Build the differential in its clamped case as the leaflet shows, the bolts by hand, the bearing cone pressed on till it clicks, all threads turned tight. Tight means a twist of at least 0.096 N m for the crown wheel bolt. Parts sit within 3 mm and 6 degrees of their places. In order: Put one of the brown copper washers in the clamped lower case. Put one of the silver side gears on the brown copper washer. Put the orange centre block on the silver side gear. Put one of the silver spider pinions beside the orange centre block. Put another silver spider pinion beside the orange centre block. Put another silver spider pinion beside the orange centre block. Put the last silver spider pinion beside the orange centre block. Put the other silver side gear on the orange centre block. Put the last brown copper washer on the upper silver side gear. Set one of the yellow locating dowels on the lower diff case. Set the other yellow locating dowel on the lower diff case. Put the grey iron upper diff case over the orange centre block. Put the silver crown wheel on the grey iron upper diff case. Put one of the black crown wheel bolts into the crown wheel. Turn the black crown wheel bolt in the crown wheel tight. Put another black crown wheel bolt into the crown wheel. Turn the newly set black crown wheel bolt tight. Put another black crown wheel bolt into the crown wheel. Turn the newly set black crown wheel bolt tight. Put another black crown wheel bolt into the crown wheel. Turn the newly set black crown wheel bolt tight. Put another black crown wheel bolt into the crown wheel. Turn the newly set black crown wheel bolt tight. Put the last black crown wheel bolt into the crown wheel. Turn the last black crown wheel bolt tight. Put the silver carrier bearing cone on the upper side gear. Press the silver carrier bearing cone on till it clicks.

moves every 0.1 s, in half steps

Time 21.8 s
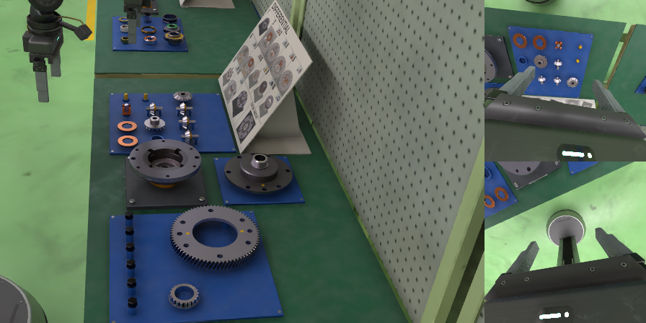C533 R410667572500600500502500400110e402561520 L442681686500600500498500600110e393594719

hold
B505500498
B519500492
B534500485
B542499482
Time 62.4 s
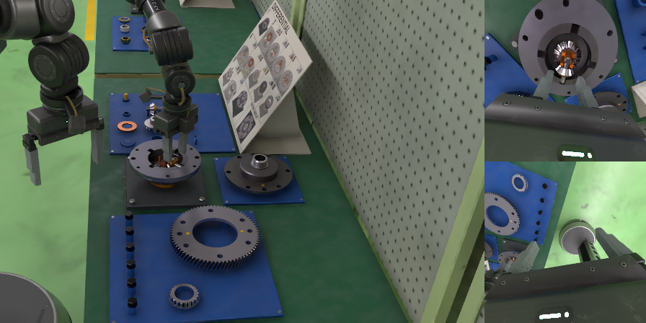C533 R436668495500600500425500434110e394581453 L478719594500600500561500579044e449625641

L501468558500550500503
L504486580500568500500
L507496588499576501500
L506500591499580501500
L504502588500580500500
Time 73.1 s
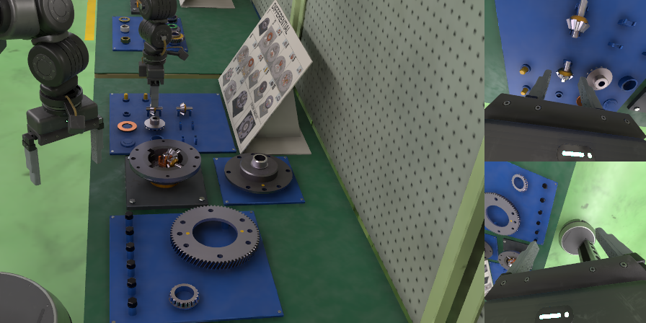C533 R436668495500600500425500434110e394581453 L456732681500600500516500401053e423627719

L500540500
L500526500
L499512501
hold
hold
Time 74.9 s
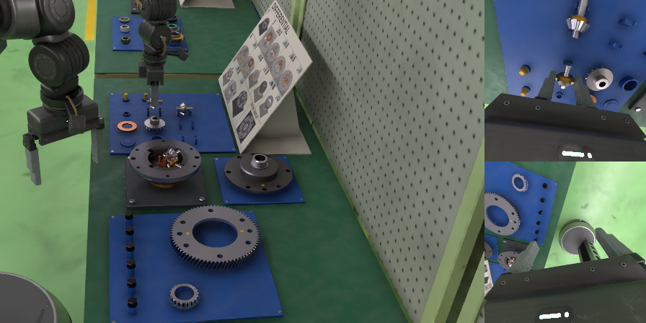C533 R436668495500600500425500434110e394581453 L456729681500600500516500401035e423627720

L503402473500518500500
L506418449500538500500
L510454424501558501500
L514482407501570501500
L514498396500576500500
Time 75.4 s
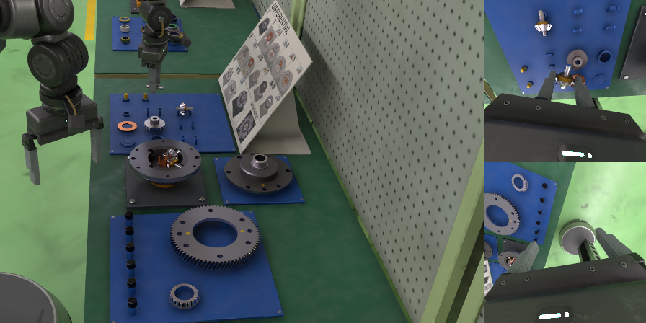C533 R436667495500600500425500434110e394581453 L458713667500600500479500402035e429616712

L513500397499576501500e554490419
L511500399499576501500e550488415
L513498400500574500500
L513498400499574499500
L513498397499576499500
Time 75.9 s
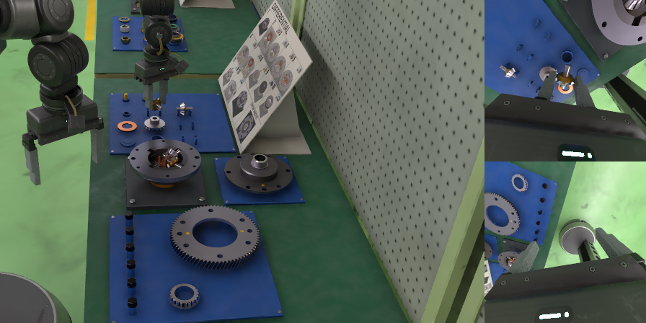C533 R436667495500600500425500434110e393581453 L461713641500600500422500437035e441614690

L513500397500576500500
L513498397500576500500
L511498399500576500500e521490401
L511498399497576500500e514486399
L512500403499574499500e510492403
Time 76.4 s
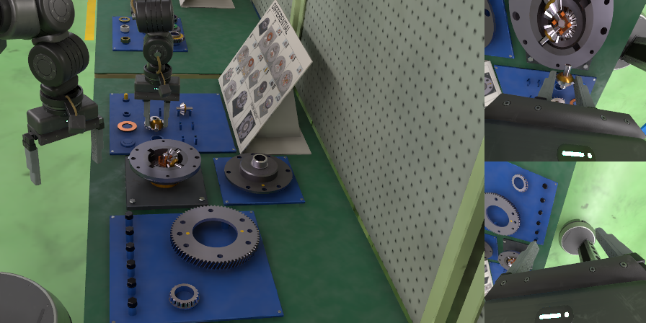C533 R436668495500600500425500434110e394581453 L465713615500600500400500500035e448612665

L512500409499570499500e505498410
L510498418500562500500e500496416
L509500433500552500500
L506504444500542500500
L505512455499534499500
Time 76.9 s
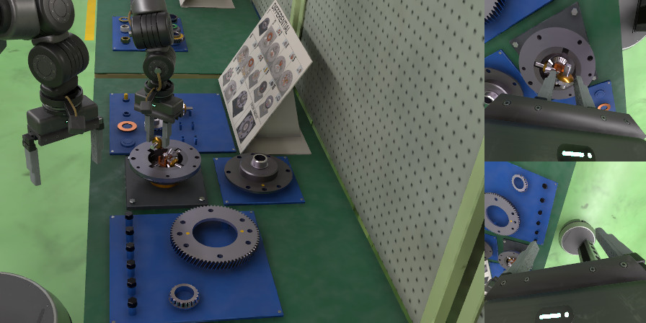C533 R436668495500600500425500434110e394581453 L467714595500600500413500549035e448611644

L504526472499522499500
L502538487500510500500
L499536499500504500500
L500524500
L500512500
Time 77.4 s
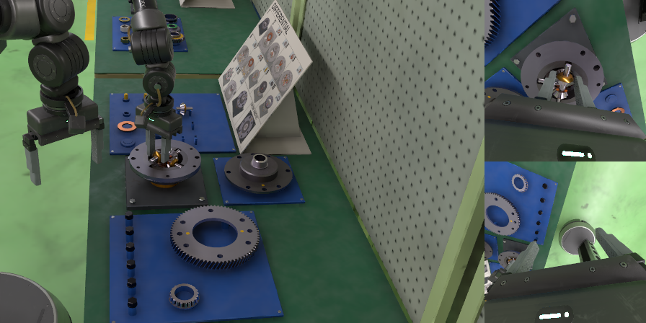C533 R436668495500600500425500434110e394581453 L468721592500600500419500559035e448617639

hold
hold
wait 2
L500498503
L500500503
L500504503
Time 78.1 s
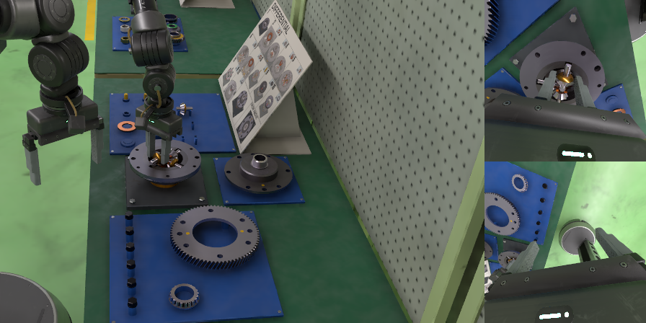C533 R436668495500600500425500434110e394581453 L468722592500600500419500559035e448617639

L500510500
L500512500
L500512500
hold
hold
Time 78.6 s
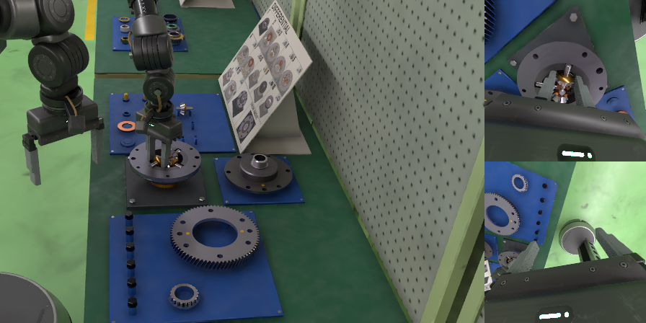C533 R436668495500600500425500434110e394581453 L468725592500600500419500559035e448619639

hold
L499500501500500500510
L499500501500500500509
hold
L500500500
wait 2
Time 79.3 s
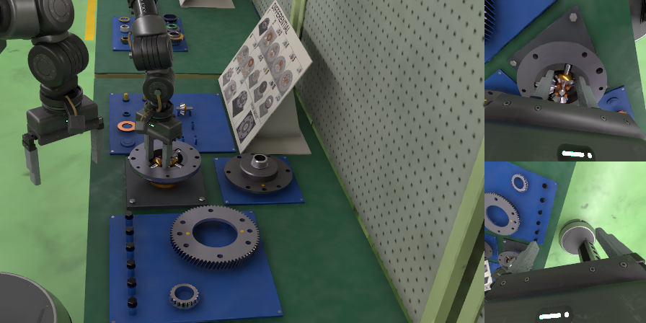C533 R436668495500600500425500434110e394581453 L468725592500600500419500559044e448619639

hold
L500476500
L501452507500496500500
L505450539500474500500
L506468573500448500500
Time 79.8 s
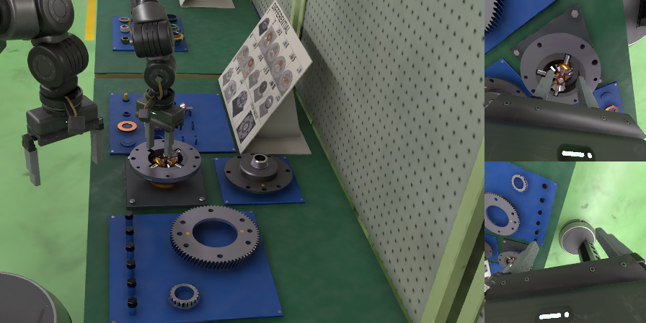C533 R436668495500600500425500434110e394581453 L468717596500600500413500549044e448614643

L510486601500432500500
L514496611499424501503
L513502617499420501500
L512502615500420500500
L511502614501420501500e483504595
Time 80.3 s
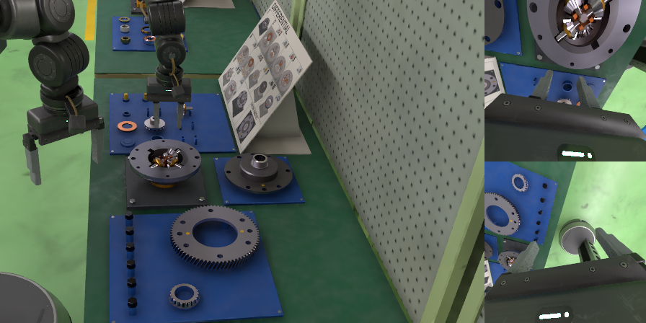C533 R436668495500600500425500434110e394581453 L472716625500600500402500482047e448615670

L512502613501420501500
L512502615500420500500
L514500614500420500503
L513502617500420500500
L514502614500420500500
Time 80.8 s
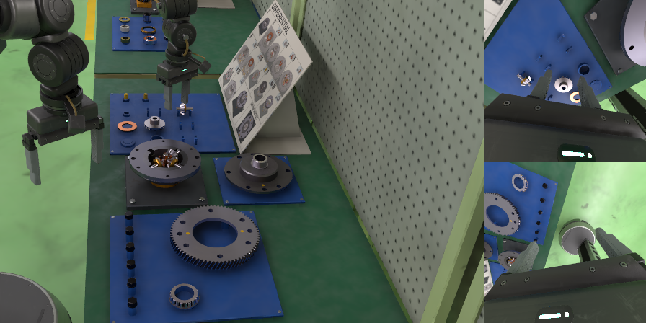C533 R436667495500600500425500434110e394581453 L475716654500600499437499422050e441618693

L511504614503420500500
L511506611503420500500
L511518603500422500500
L511530593500426500500
L509538573500440500500e483526526
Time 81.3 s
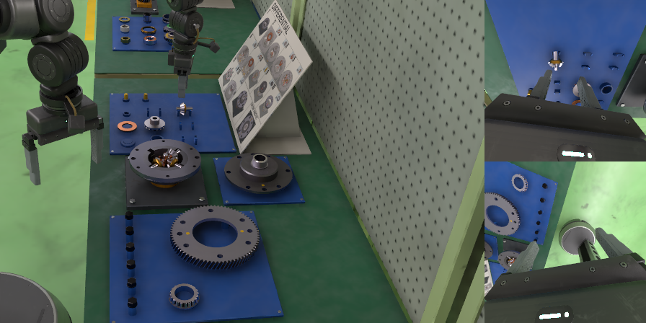C533 R436667495500600500425500434110e394581453 L478721681500600499501499400050e432623709

L506534548501458499500
L503522524501476499500
hold
hold
hold
hold
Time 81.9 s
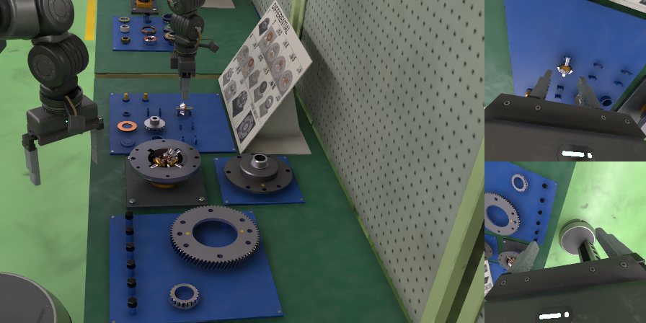C533 R436668495500600500425500434110e394581453 L478725685500600500516500401050e431626711

L500518500
L500536497
L500550497
L501550499
L500538500
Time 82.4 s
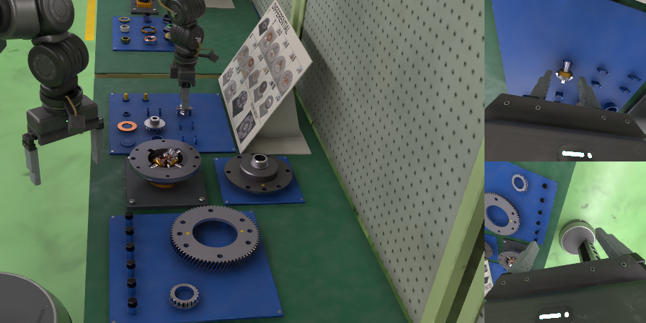C533 R436668495500600500425500434110e394581453 L478734685500600500516500401050e432632709

L500526500
hold
L500504500
hold
L500500500500500500481
hold
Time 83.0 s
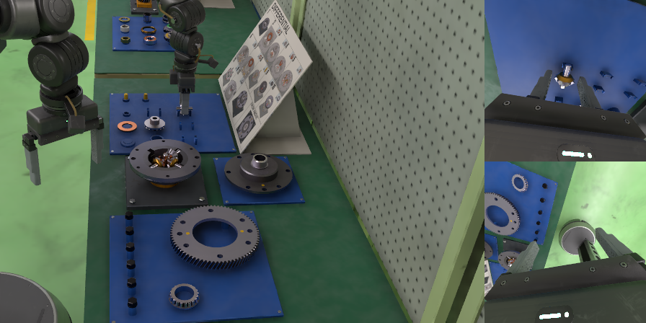C533 R436668495500600500425500434110e394581453 L478737685500600500516500401050e432634708

hold
hold
hold
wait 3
L500480500
L500456500
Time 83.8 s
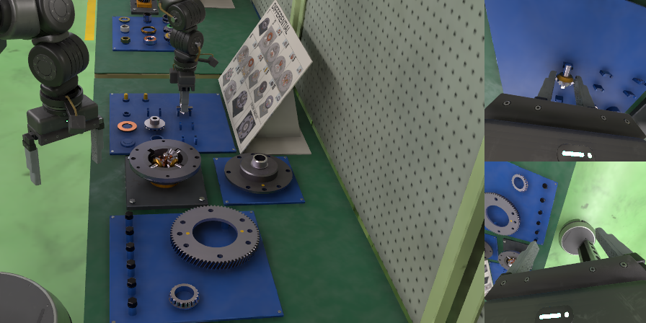C533 R436668495500600500425500434110e394581453 L479735685500600500516500401035e432634708

L500422500
L497402497500496500500
L496402477500480500500e496442501
L491420451500462503500
L490452429500444503500
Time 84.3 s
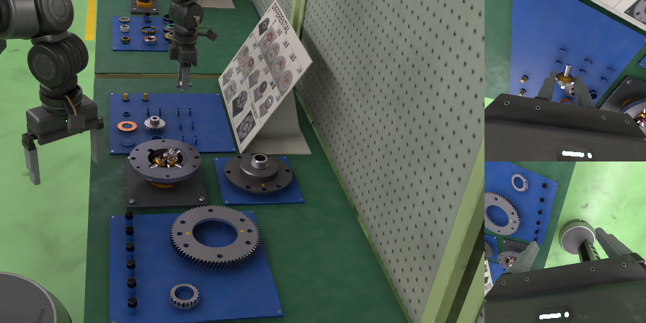C533 R436667495500600500425500434110e393582453 L477714679500600500533500406035e431621711

L489482413500432500500
L487500407500424500500e529494455
L484502407500424500500e531496451
L485498406500424500500e531498448
L485498406499424501500e532496439
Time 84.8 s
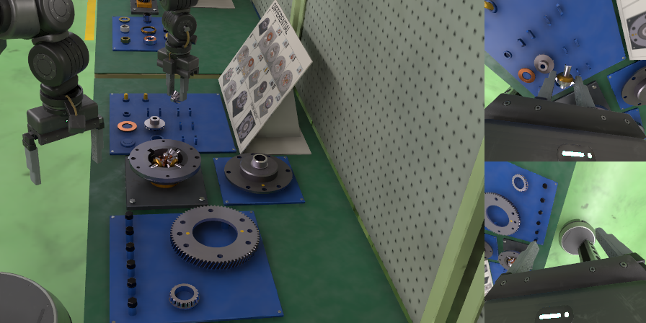C533 R436667495500600500425500434110e394581453 L474713655500600500584500446035e438621700

L485498409499424501500e529496442
L487498407500424500500e529494434
L485500409500424500500e526492433
L485500409500424500500
L484498407500424500500e522500429
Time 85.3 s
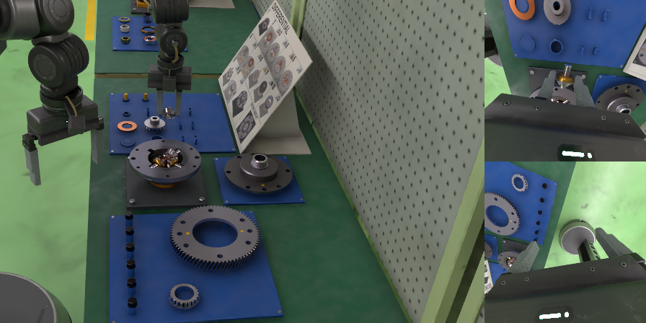C533 R436668495500600500425500434110e393582453 L470713632500600500599500510035e445620683

L485498406500424500500e521500425
L486498410500426500500e517500426
L486500416499428501500e512500427
L490500426500438500500e509496435
L491498436499448499500e506498444
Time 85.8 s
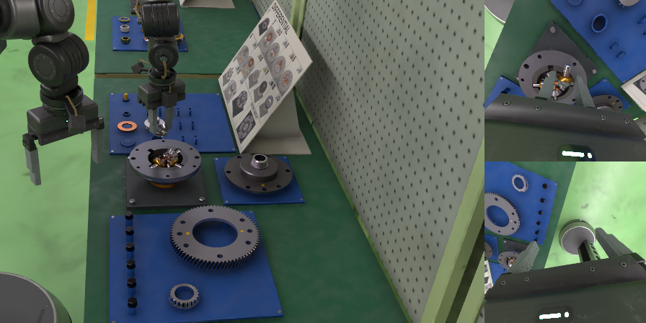C533 R436668495500600500425500434110e394581453 L467713610500600500576500565035e449619664

L491506449499456499500e504508456
L492512459500462500500
L494528473500476500500
L498538486500488500500
L500536497
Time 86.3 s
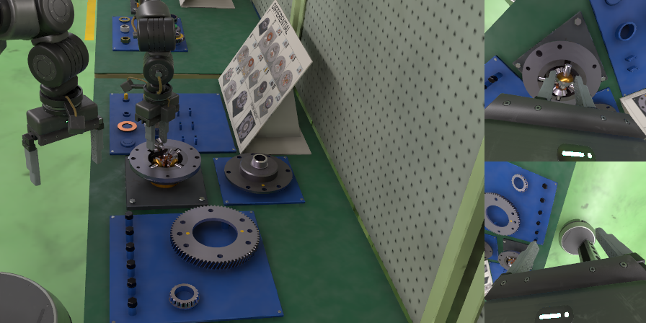C533 R436668495500600500425500434110e393581453 L466719602500600500558500581035e450624655

L500524500
L499512501
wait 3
L500498500
hold
hold
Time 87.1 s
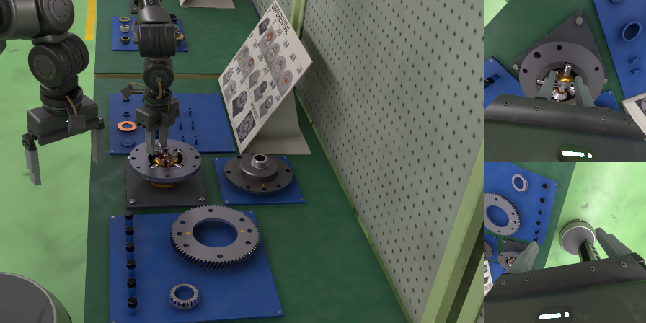C533 R436668495500600500425500434110e393581453 L466722602500600500558500581035e450627655

hold
L501500499
L501506499
L500510500
L499512501
L500510500
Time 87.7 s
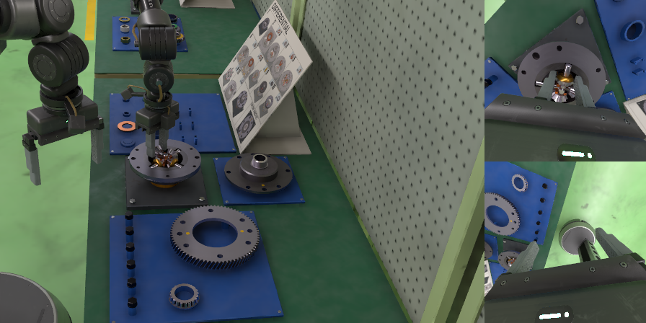C533 R436668495500600500425500434110e393581453 L466724602500600500558500581035e450628654

L500506500
hold
hold
L500500500500500500510
L500500500500500500509
hold
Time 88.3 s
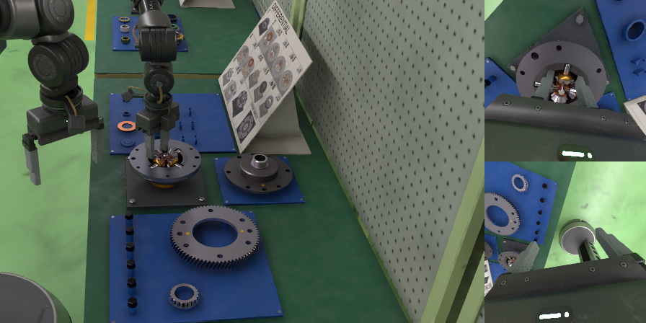C533 R436668495500600500425500434110e393581453 L466724602500600500558500581045e450629654

hold
hold
hold
hold
hold
L499474501
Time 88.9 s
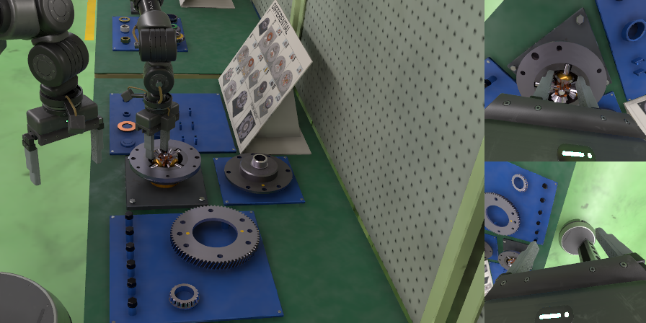C533 R436668495500600500425500434110e393581453 L466725602500600500558500581044e450629654

L498452507
L497452538
L490470573e495472575
L487486603e489480599
L487496617e481488608
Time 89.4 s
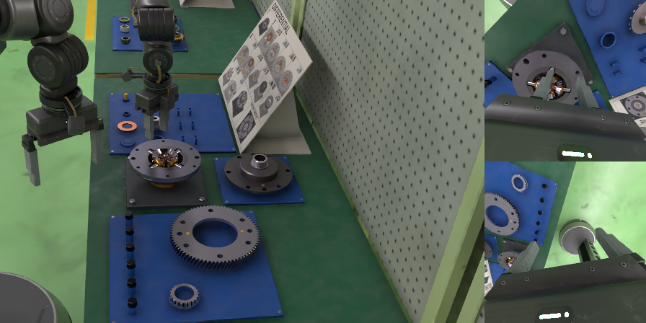C533 R436668495500600500425500434110e393582453 L465716614500600500558500581044e449622668

L486502622e474494615
L485504621e469498609
L485504618e461496610
L485510615e458500600
L484528611e457512590
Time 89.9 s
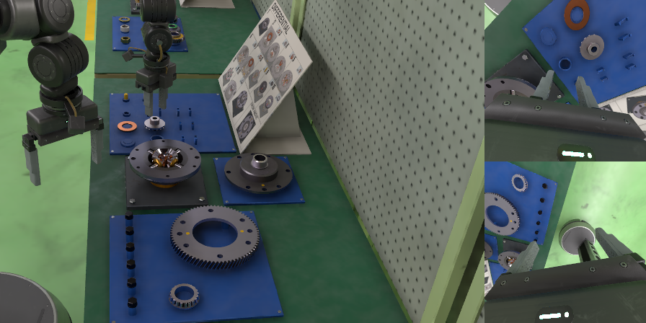C533 R436668495500600500425500434110e393582453 L461717645500600500558500581044e440622696

L490536597
L490544573
L495538545
L497524521
hold
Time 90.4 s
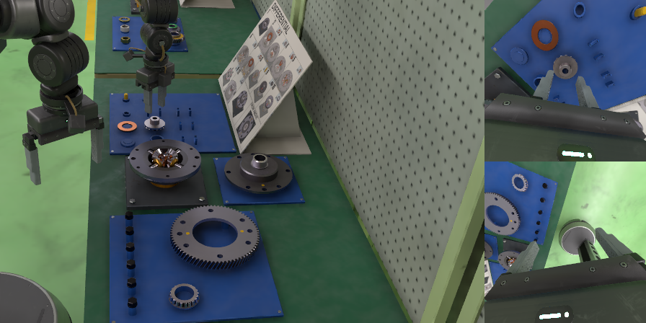C533 R436668495500600500425500434110e394581453 L459726662500600500559500581044e433627708

hold
hold
hold
L501516499
L501532499
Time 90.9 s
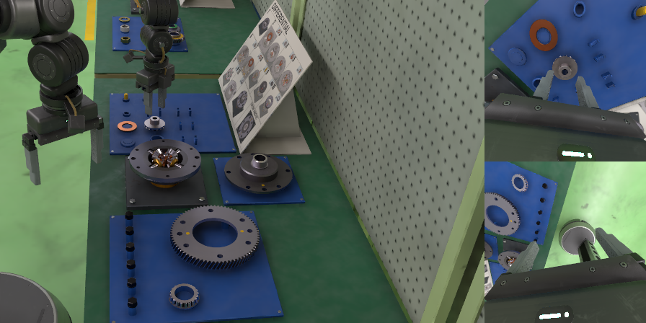C533 R436667495500600500425500434110e394581453 L459728662500600500558500581044e433627707

L499540499
L499540499
L500532500
L500522500
hold
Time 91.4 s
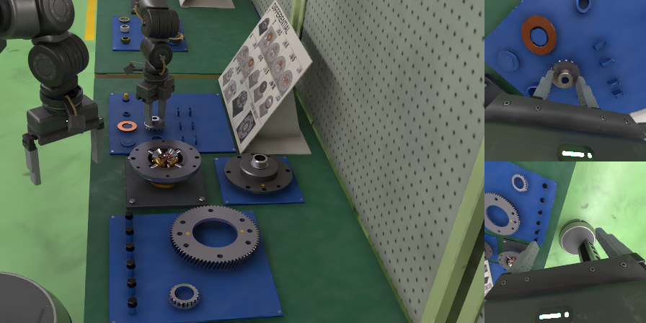C533 R436668495500600500425500434110e394581453 L459736662500600500558500581044e434633706

hold
hold
L500500500500500500477
hold
hold
hold
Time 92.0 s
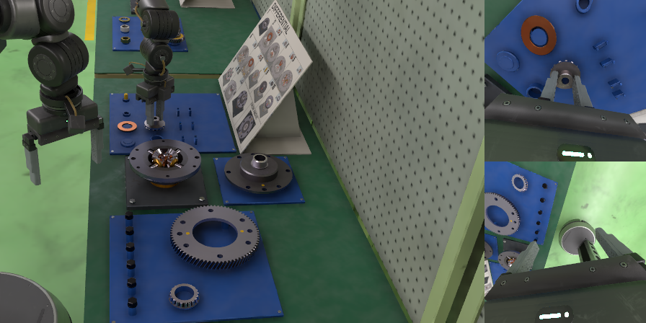C533 R436668495500600500425500434110e394581453 L459736662500600500558500581028e434634706

hold
hold
L500500500500500500493
L500500500500500500504
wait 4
L500480500
L500454500
L500420500e494446514
L499398496e494428508
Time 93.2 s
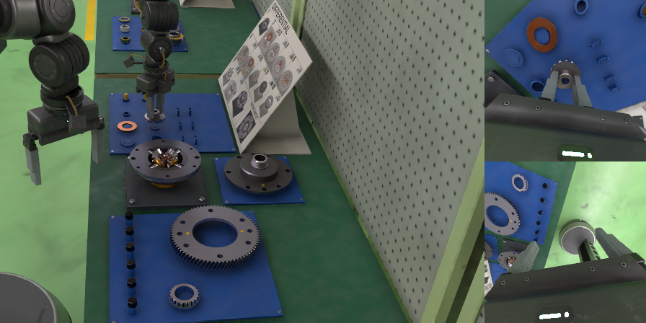C533 R436668495500600500425500434110e394581453 L459728662500600500559500581028e433628707

L503394479
L510404454
L517442417
L523476388
L525498372e554498390
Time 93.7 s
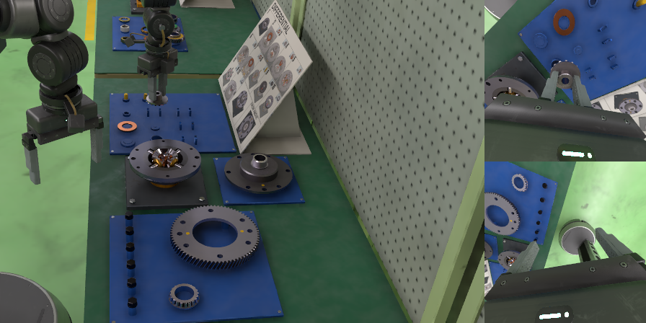C533 R436667495500600500425500434110e394581453 L462710647500600500558500581028e439617697

L527500371e547500382
L524498374e537500386
L522498375e530508387
L522498386499500499500e521508392
L521498398e514504402
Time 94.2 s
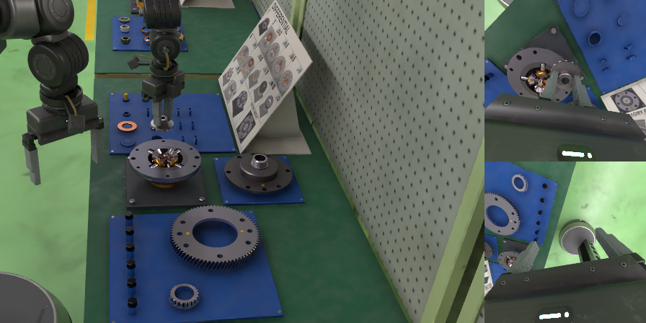C533 R436667495500600500425500434110e394581453 L469710615500600501558500581028e449618667

L517500415e507504418
L514500431e503504428
L510512451
L506522468
L502524485
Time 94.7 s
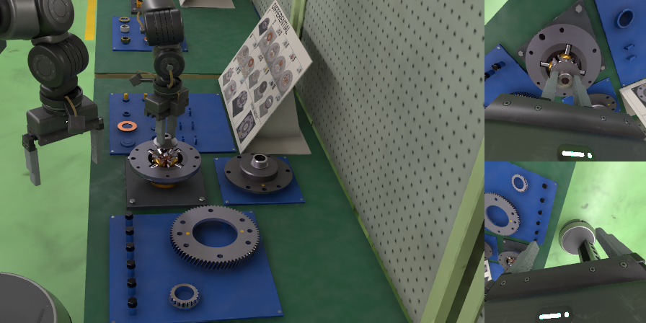C533 R436668495500600500425500434110e394581453 L472713598500600500558500581028e450621650

L502518496
L500512500
L499508501
L499506501
L499504501
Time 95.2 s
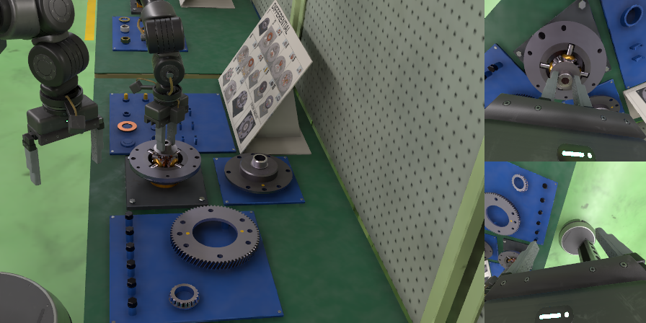C533 R436668495500600500425500434110e394581453 L472716598500600500558500581028e450623649

L500502500
hold
hold
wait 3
L499502501
L499508501
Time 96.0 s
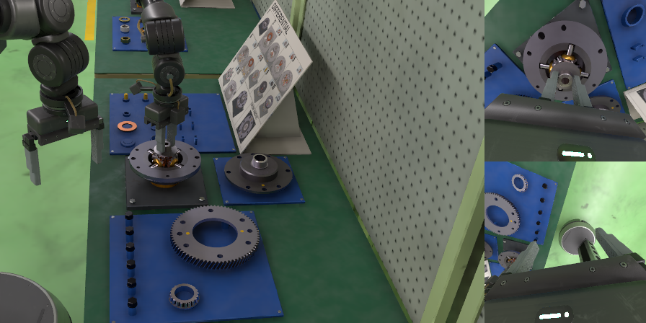C533 R436668495500600500425500434110e394581453 L472717598500600500558500581028e450624649

L500514500
L500510500
hold
hold
L500502500500500500510
L500502500500500500508
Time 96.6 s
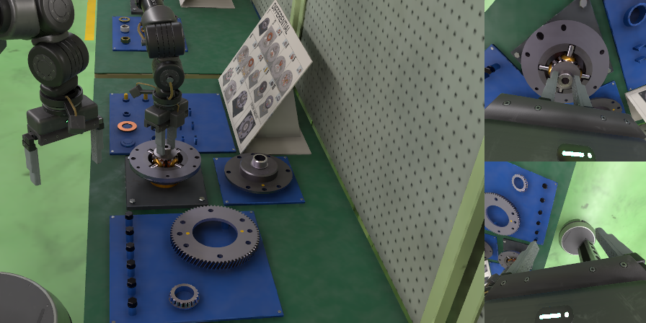C533 R436668495500600500425500434110e394581453 L472719598500600500558500581028e450625649

hold
hold
hold
hold
L499498501
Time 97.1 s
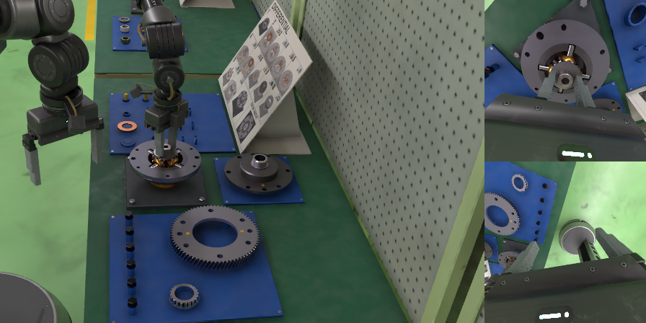C533 R436668495500600500425500434110e394581453 L472719598500600500558500581036e450626648

hold
hold
hold
L500474500
L497452505500500500505
L481450536
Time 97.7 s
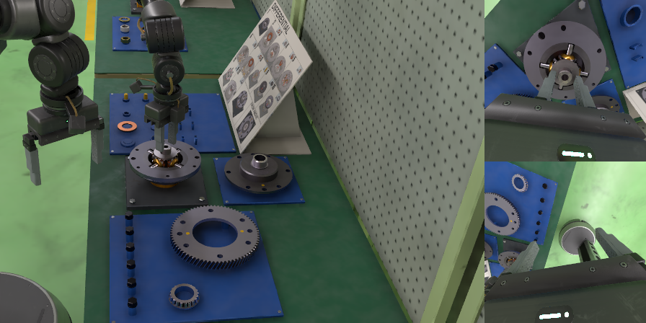C533 R436668495500600500425500434110e394581453 L472714598500600500558500581036e450622650

L461470570500500500510e497472581
L449486599e493482609
L442498612499500501505e485490618
L439502614e478496619
L437504613501500501506e471496615
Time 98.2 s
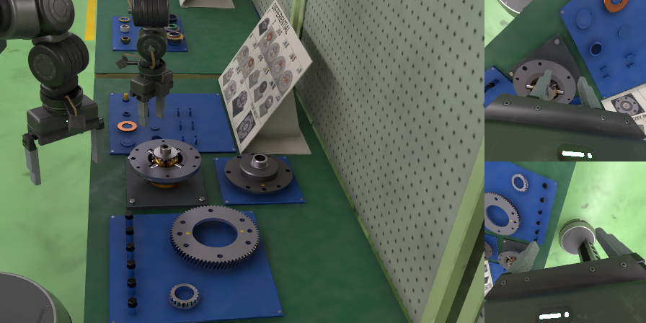C533 R436668495500600500425500434110e394581453 L460711621501600499558500581051e447618676

L439502611501500501500
L439506611501500501506
L443520610
L445542603501500501505
L457570581
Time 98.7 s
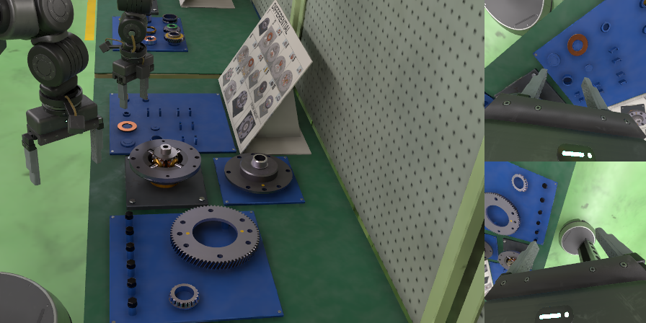C533 R436667495500600500425500434110e393582453 L445715649501600500559500581068e436621703

L467588559e472558549
L480582537e481552530
L487560522500500500500e488540514
L494532511
L496512504500500500503
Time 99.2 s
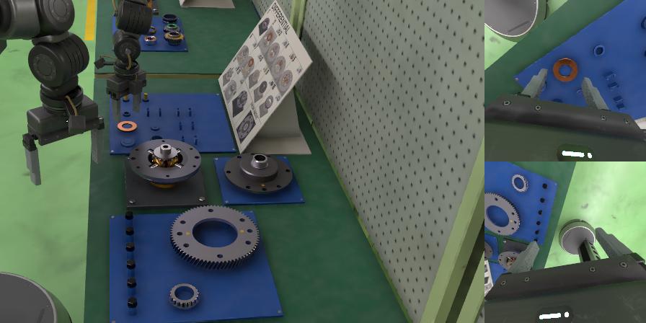C533 R436668495500600500425500434110e394581453 L439732658500600500559500581068e431633710

hold
hold
hold
hold
hold
L504520499
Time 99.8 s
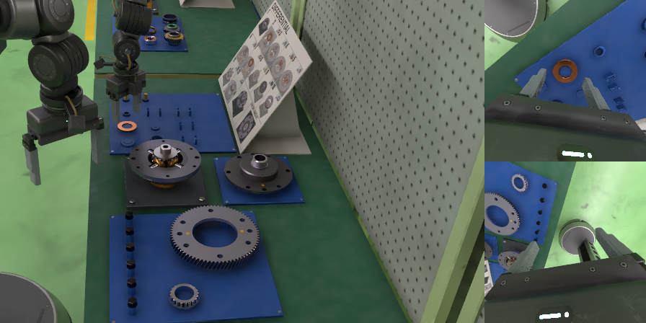C533 R436668495500600500425500434110e393581453 L439732658500600500559500581071e431633710

L504538499
L504542499
L501530499
L500516500
hold
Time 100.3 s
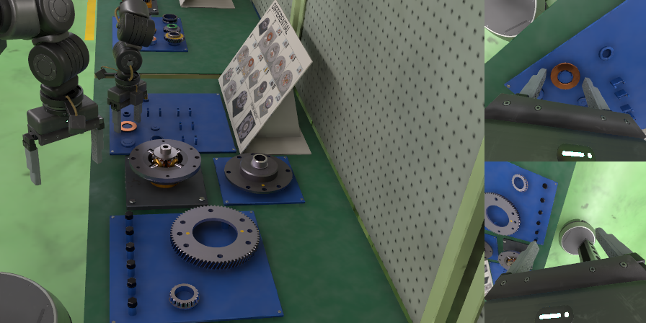C533 R436668495500600500425500434110e393581453 L440740658500600500559500581071e431639709

hold
L500500500499500499479
hold
L500500500500500500500
hold
